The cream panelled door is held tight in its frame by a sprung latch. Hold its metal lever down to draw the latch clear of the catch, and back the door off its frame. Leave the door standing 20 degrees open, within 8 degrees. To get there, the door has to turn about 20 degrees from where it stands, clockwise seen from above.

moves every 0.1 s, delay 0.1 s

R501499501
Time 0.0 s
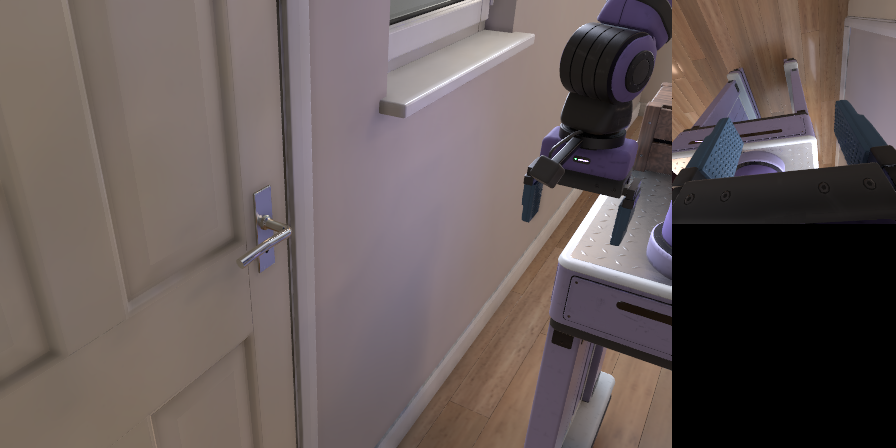C529 R572594411500600500417500556094e639476454

R498500502501500501500
R493501503502500502495
R483504506503500504500
R472507510505500507495
R462509512508499510500
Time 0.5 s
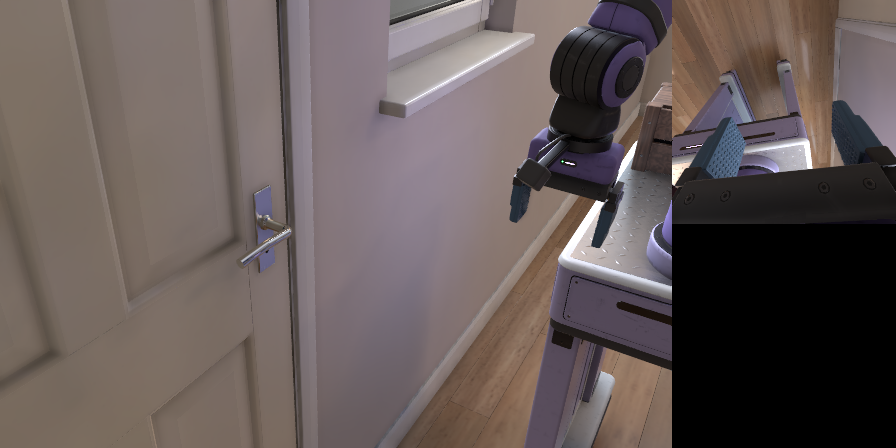C529 R566596413496600504417494555084e637477452

R456510513509499512495
R452510515510499513500
R451510515510499513495
R451510514510500513500
R452509514510500513495
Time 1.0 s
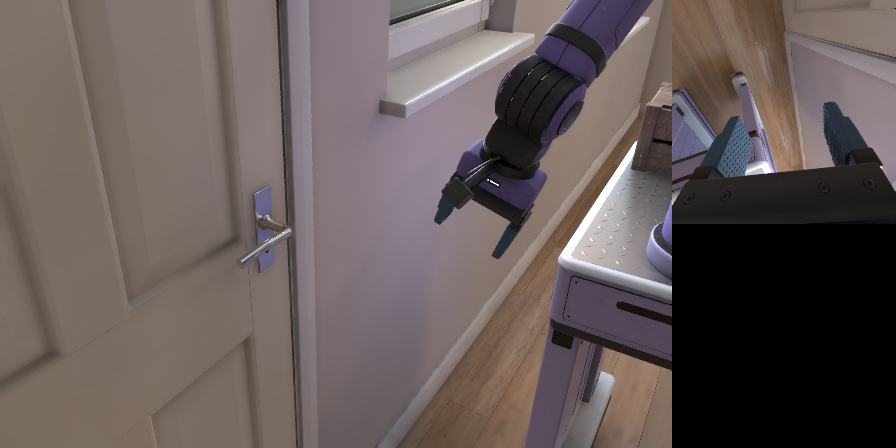C529 R538603421472593523421464550074e620482440

R451509515510499513500
R451509515510499513495
R452509514510499513500
R452509514510499513496
R452509515510499513500
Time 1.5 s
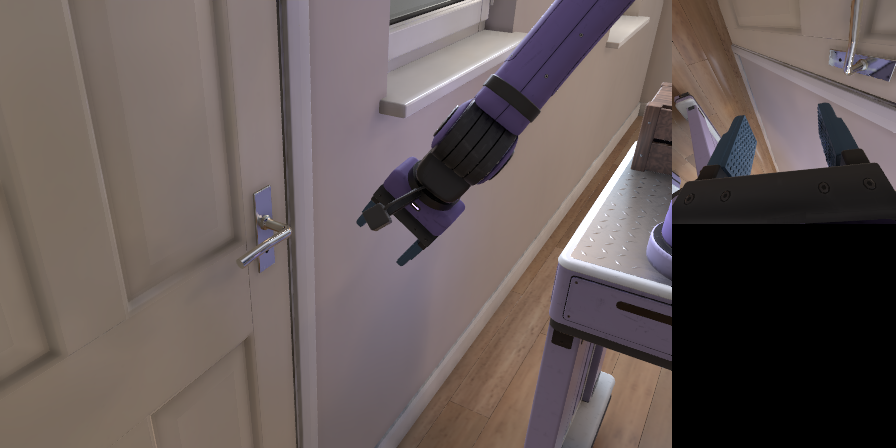C529 R514608428454581537430441541060e609491427

R452509516510499514500
R453509516510499514500
R453510516510499513500
R459509515509499512500e479545460
R468507512508499510500e483541467
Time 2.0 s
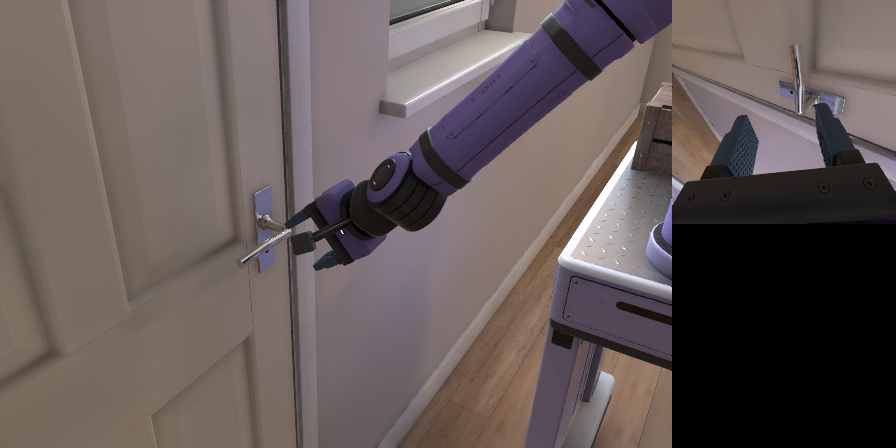C529 R487615436437560549446421528060e595510405

R478504509506500507500
R486503506503500505500
R493501504502500503500
hold
hold
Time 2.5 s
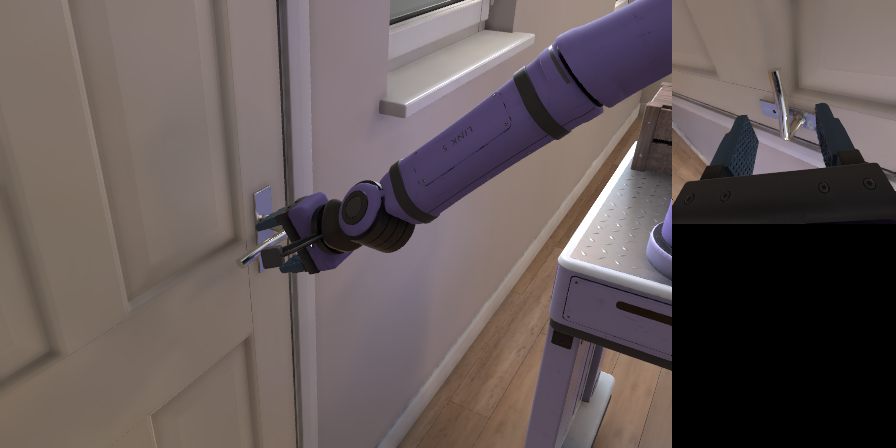C529 R478618440431550553454414521060e589524394

hold
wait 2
R502498502
hold
hold
R501499501
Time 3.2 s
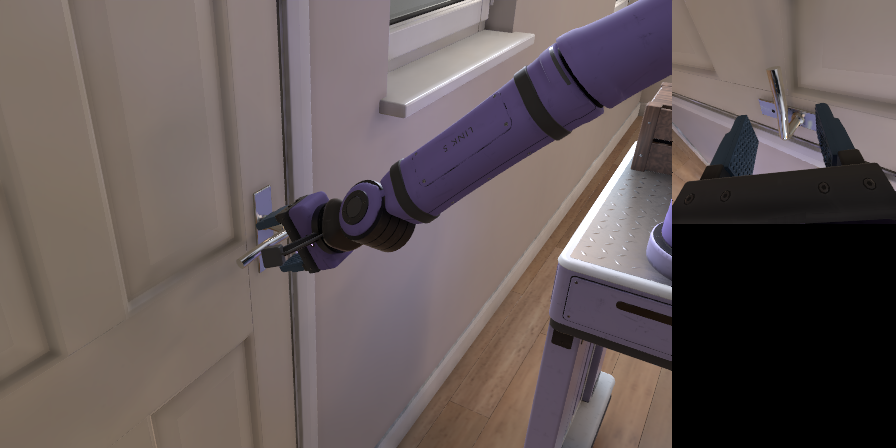C529 R478617440431550553454414521060e590525394

R497502504499500501500
R491507508
R484512512499500501500
R480515515499500501490
R481514515
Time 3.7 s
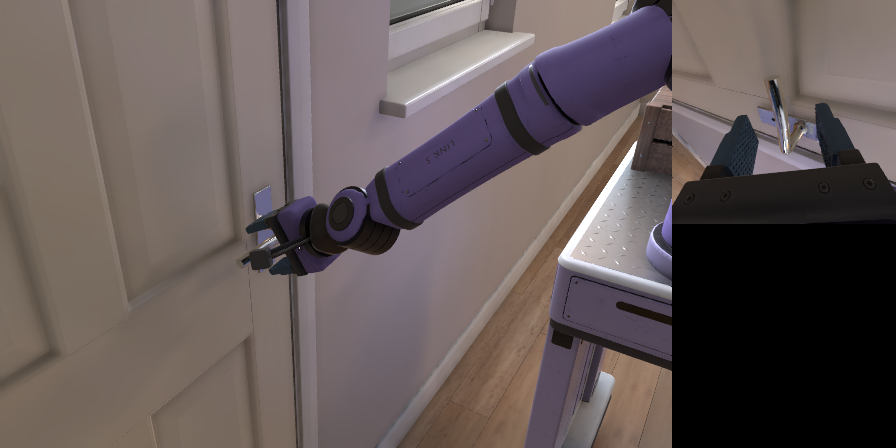C529 R472622444431550552455414522060e585530393

R484511513499500501477
R489508509
R493504506
hold
hold
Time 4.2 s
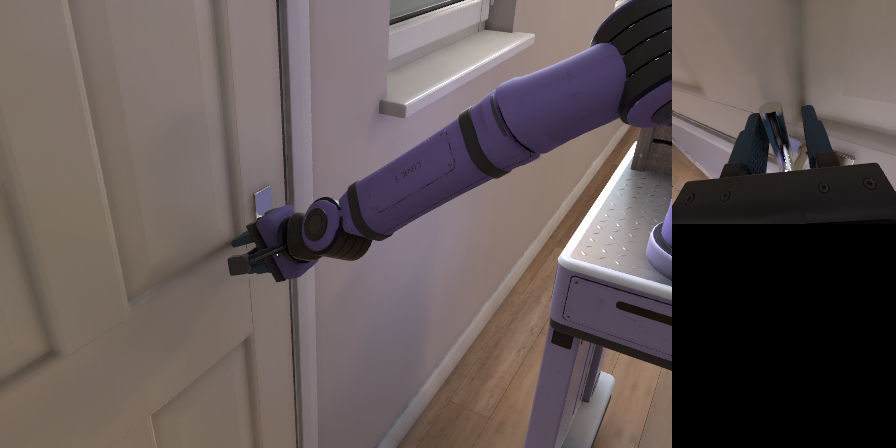C529 R465627450431550552455414523036e577538395

R501498500500499500464
hold
hold
hold
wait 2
R501499502503501498500
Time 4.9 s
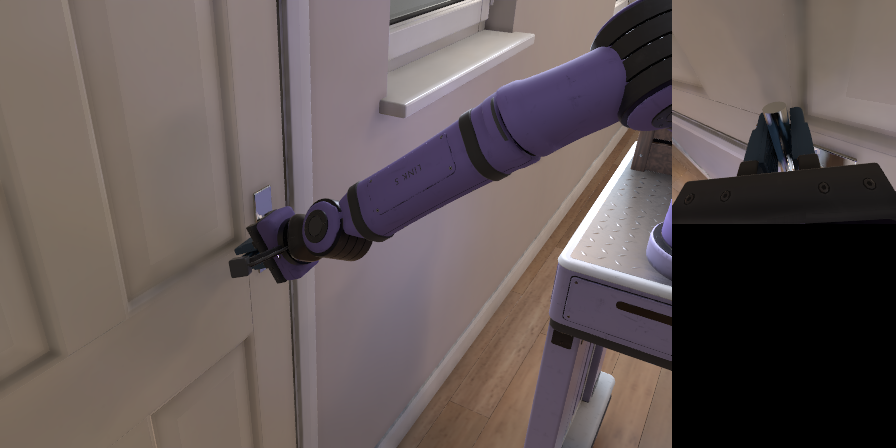C529 R466628449430550551454414522016e578539394

R501502503507501495500
R501507504513501492500
R502509505516500490500
R503510506516500489500
R503510506516500489500
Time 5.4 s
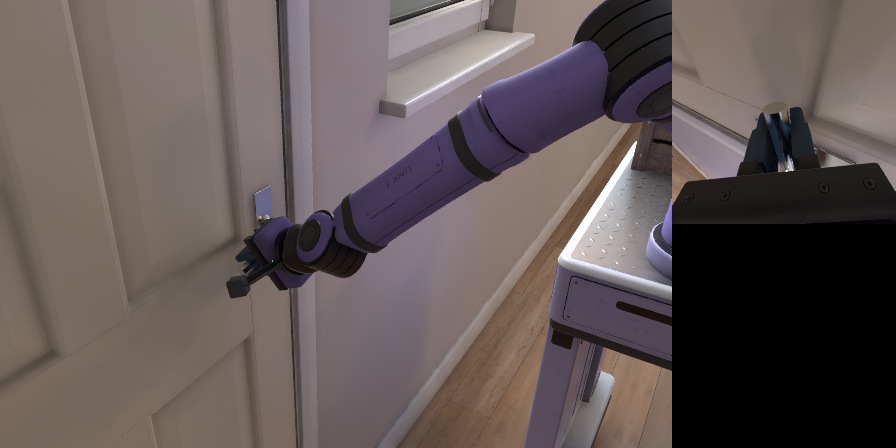C529 R466631450436548560446416509016e574538399

R504510507517500488500
R504509508516499488500
R504508508515499489500
R504506508513499491500
R503504506510499493500
